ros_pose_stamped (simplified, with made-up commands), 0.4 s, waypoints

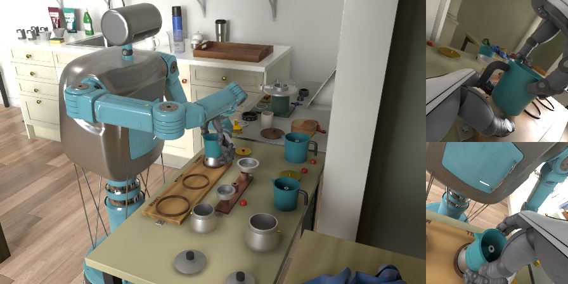R 395 79 121, 1 0 -100, -90 44 -1, 62, tips 15 9 125, 25 86 125, 6 87 125. L 396 83 40, -24 -92 -31, -97 26 0, 56, tips 15 -11 124, 24 -79 126, 7 -84 125. Base. Camera 961 -1095 740, -39 81 -44, 90 43 -2
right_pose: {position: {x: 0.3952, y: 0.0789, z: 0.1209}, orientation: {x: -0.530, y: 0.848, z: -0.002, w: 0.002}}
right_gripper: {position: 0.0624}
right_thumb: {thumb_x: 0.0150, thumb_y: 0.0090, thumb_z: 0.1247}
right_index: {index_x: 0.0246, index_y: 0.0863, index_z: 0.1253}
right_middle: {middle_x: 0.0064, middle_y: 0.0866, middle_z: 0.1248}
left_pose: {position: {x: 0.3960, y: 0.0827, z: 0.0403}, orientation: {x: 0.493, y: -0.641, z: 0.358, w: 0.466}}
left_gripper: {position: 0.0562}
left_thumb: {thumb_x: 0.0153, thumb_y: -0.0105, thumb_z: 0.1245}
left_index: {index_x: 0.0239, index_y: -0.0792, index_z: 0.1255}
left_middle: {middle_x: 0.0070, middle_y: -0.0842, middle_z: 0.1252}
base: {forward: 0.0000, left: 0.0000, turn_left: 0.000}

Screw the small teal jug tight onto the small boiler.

right_pose: {position: {x: 0.3952, y: 0.0778, z: 0.1209}, orientation: {x: -0.195, y: 0.981, z: -0.001, w: 0.003}}
right_gripper: {position: 0.0470}
right_thumb: {thumb_x: 0.0181, thumb_y: 0.0509, thumb_z: 0.1136}
right_index: {index_x: 0.0223, index_y: 0.0635, index_z: 0.1223}
right_middle: {middle_x: 0.0053, middle_y: 0.0627, middle_z: 0.1199}
left_pose: {position: {x: 0.3958, y: 0.0827, z: 0.0397}, orientation: {x: 0.494, y: -0.642, z: 0.359, w: 0.465}}
left_gripper: {position: 0.0416}
left_thumb: {thumb_x: 0.0169, thumb_y: -0.0525, thumb_z: 0.1128}
left_index: {index_x: 0.0222, index_y: -0.0568, index_z: 0.1212}
left_middle: {middle_x: 0.0055, middle_y: -0.0618, middle_z: 0.1199}
base: {forward: -0.0001, left: -0.0001, turn_left: 0.000}
